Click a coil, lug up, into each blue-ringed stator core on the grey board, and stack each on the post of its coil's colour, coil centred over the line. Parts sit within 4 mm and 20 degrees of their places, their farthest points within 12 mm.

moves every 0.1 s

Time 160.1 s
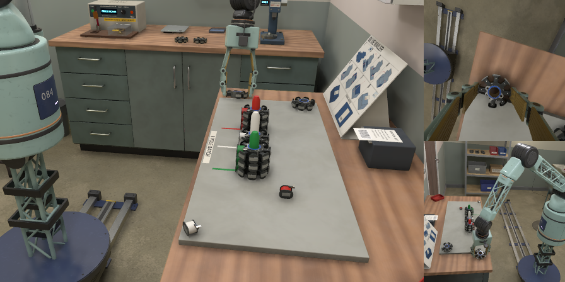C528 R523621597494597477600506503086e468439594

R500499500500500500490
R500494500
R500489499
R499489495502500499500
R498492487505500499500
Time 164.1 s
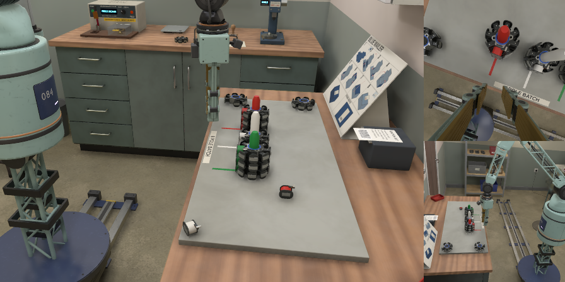C528 R497608513501600502501502400043e456412520

R484500435498544502500
R485500434498544502500
R486500434498544501500
R487500434498544501500
R489501433498545501500
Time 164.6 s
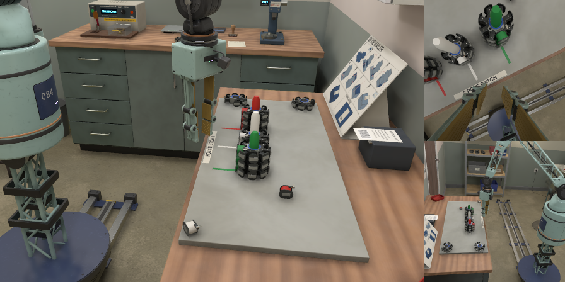C528 R488608479500600502427501432043e449413494

R490501432498545501500
R491500433498544501500
R491500432498544501500
R493501432498544500500
R494501431498545500500
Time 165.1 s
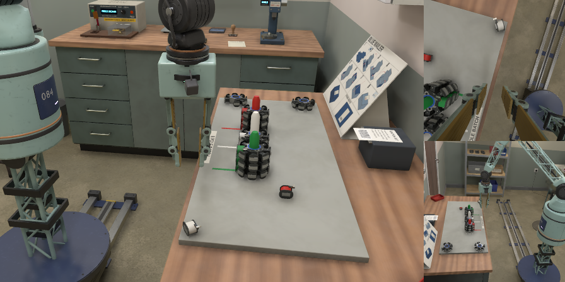C528 R483608443500600502400500508043e440417471

R496500431498545501500
R497503431497544501500
R498505432497543501500
R499507439497539500500
R500509448497533500500
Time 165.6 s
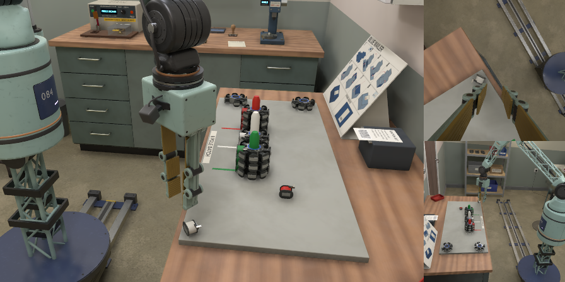C528 R481609408500600502437498578043e434427452

R500508464497523500500
R501505478498514500500
R501502489498507499500
hold
hold
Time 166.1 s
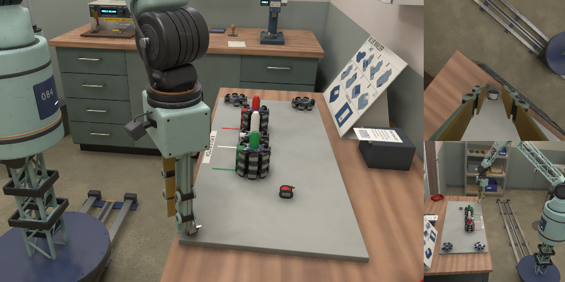C528 R481612397500600501459499591043e432431445

hold
R501504500499499500500
R501509500
R501515500500499500500
R501518500
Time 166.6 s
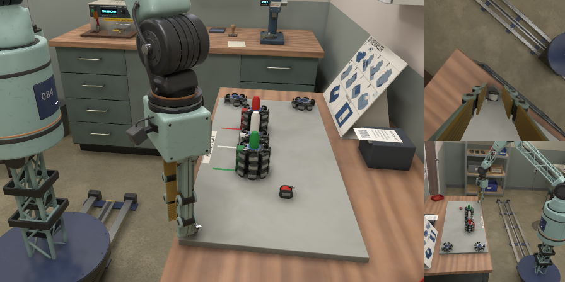C528 R481615397500600500457500591043e434434445

R500514500
R500508500499500500460
R500503500499500500460
R500501500500500500460
R500500500
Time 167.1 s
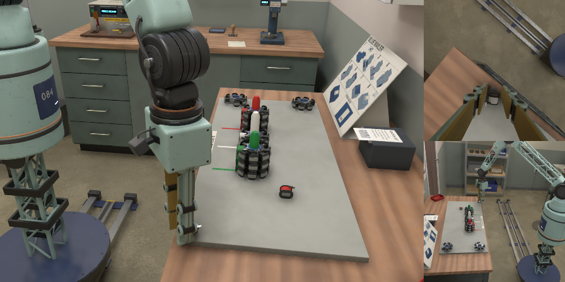C528 R481619397500600500457500590032e435437444

R500499500500500500467
hold
hold
hold
R500499500
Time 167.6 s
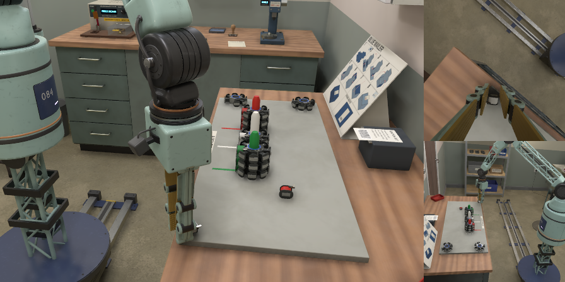C528 R481619397500600500457500590030e435437444

R500494502
R501487505
R502478514500499500500
R504474526501498501500
R506480541501497501500
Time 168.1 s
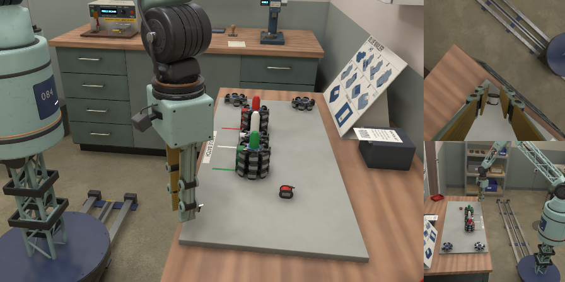C528 R483610405500600500456501590030e434429449

R509491553502497501500
R510498561502496501500
R510499564502496501500
R510500564503496501500
R510501564504496501500
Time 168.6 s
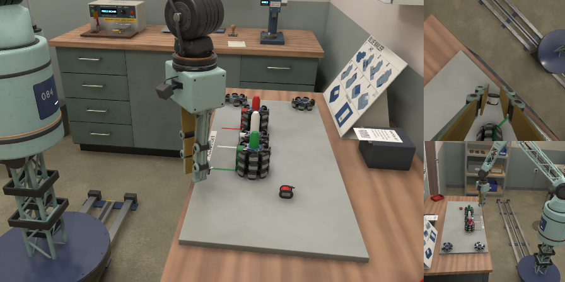C528 R488609438499600500449499586030e442421468

R511500564504496501500
R511499565503496500500
R510500565503496500500
R510500564503496501500
R511500564503496501500
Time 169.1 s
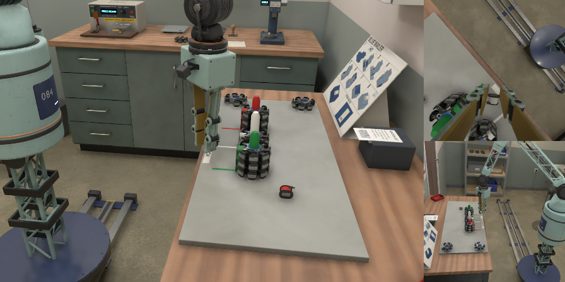C528 R494609472498600502443497582030e450417488

R511500565503496501500
R511500565504496500500
R511500565504496500500
R511500565504496500500
R511500565503495500500
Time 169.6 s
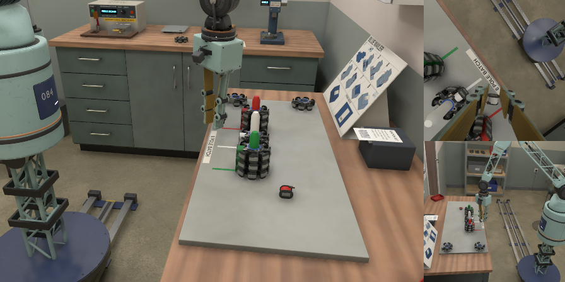C528 R499609507497600505437494578030e457415511

R511500564503496500500
R511501564504496500500
R511501565504496500500
R512500565503496500500
R512499565503496499500
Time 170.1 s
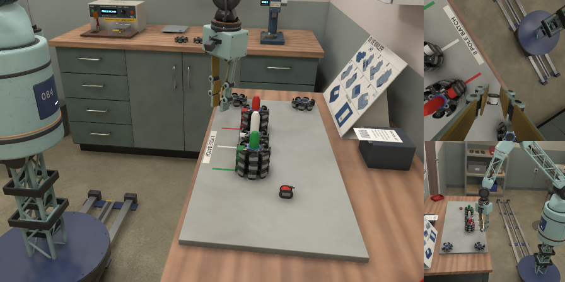C528 R505609541495600506432492573030e462416535

R511500564504496499500
R510502557504496500500
R509504548503497500500
R507507533503498500500
R504509520
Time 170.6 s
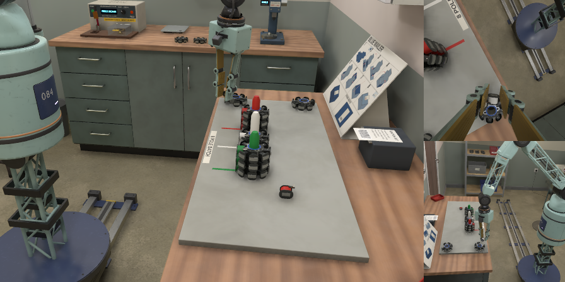C528 R509611566495600508428491568030e464419554

R503506509
hold
hold
hold
R501505501503500503500
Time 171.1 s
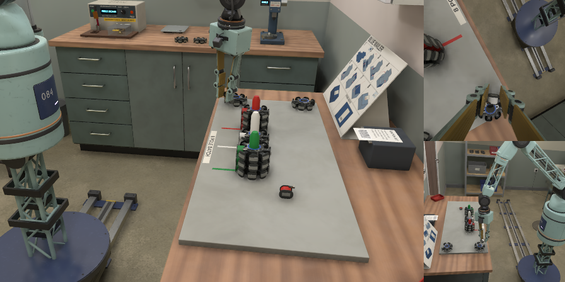C528 R509612567495599510428489568030e465420554

R502509502505500505500
R504509503505500505500
R504505503504500504500
R502503501
R502504499
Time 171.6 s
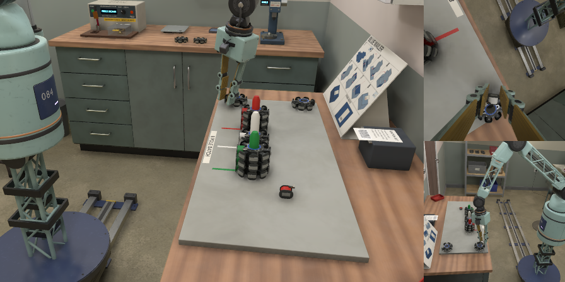C528 R511616568488598516429480567030e470426551

R501503499
R502501499500501499500
R502501499498500498500
R501501499496500496500
R500501500494500494500
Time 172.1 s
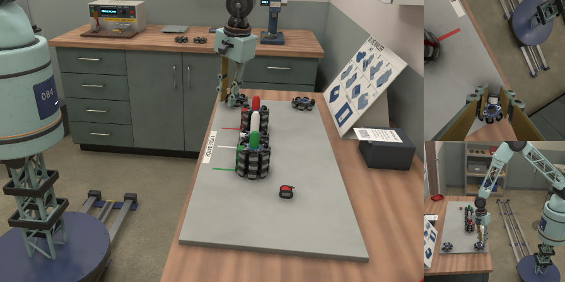C528 R512617568492599513428485568030e469426552

R500501500493500493500
R499502501492500493500
R500504502492500495500
R500505502494500498500
R500506501495500500500
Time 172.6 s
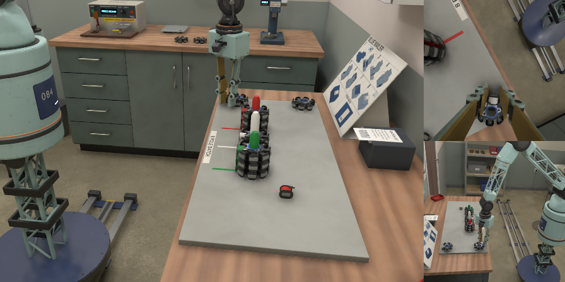C528 R512618568500600501428499569030e467424560

R500505500497500501500
R500502500499500501510
R500500500500500501509
R500499500
hold
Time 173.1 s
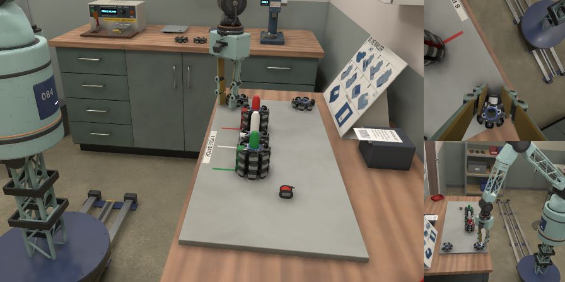C528 R512619568499600500428500569040e468425562

R500498500
R500495500500500499500
R499489499500499499500
R499485499
R501485500500500500460
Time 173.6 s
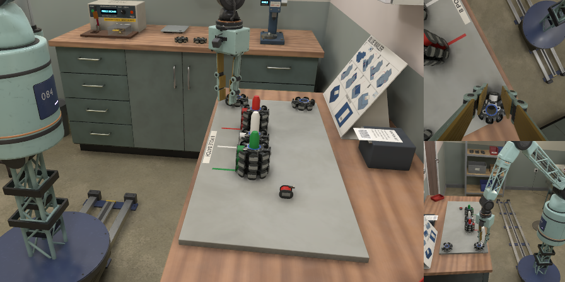C528 R512614568500600500427500569040e465422562

R504491504
R506497507
R508502509
R508503508
R504504505
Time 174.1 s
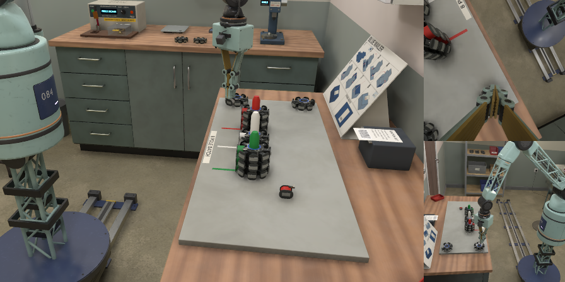C528 R515613571500600499427500569000e465422564

R502507502
R501509501
R501509502
R501511502
R501514503
